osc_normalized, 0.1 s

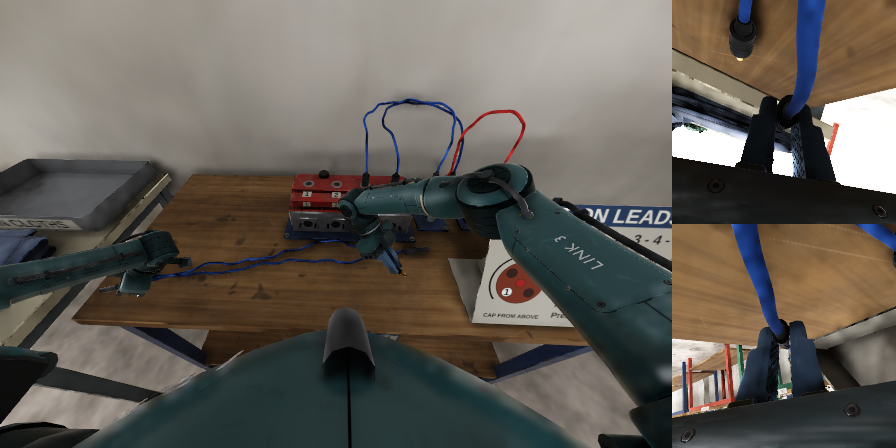R 448 -143 53, -39 -57 -73, 82 -57 1, 11. L 366 547 53, -8 75 -66, -95 -26 -17, 13. Base. Head 2 47. Camera 109 3 572, 69 3 -73, 4 -100 0

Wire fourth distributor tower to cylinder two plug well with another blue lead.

[0.028, -0.001, 0.095, 0.058, -0.046, -0.005, 0.99, 0.025, -0.053, 0.091, -0.002, -0.111, -0.007, 0.99, 0.000, 0.000, 0.000, 0.000, 0.000]
